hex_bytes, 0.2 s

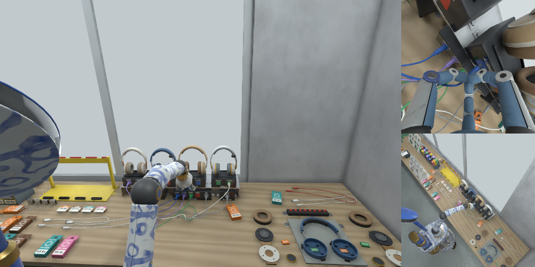R -106 678 1027, 6 81 58, 90 -30 32, 1, tips 0 -9 133, 6 3 130, -8 6 134. Base. Camera 784, -1 33 94, 100 4 0

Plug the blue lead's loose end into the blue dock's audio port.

81A813806800800800F9780087378D7707B176689A7B374D800800800
